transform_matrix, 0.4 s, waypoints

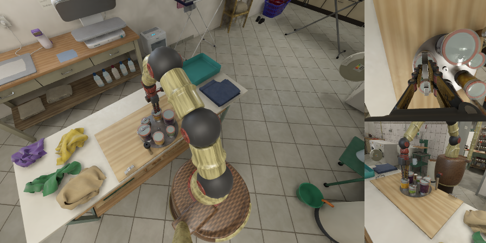R 659 -70 136, 0 0 -100, -100 -3 0, 17. Camera 26 151 1004, 42 -31 -85, -59 -80 0
matrix: 0.034 -0.999 0.000 0.659 -0.999 -0.034 0.001 -0.070 -0.001 0.000 -1.000 0.136; gripper: 0.017

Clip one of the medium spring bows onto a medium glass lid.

matrix: 0.031 -1.000 -0.001 0.658 -1.000 -0.031 0.002 -0.070 -0.002 0.001 -1.000 0.127; gripper: 0.008
